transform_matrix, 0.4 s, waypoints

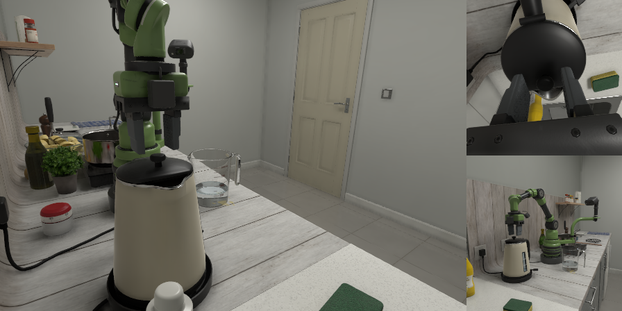R 191 -289 260, 0 0 -100, 71 71 0, 42. Camera 379 -675 359, -16 95 -28, 99 17 2
matrix: -0.706 0.708 -0.001 0.191 0.708 0.706 -0.002 -0.289 -0.001 -0.002 -1.000 0.260; gripper: 0.042

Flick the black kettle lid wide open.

matrix: -0.706 0.709 0.000 0.192 0.709 0.706 -0.002 -0.290 -0.001 -0.001 -1.000 0.242
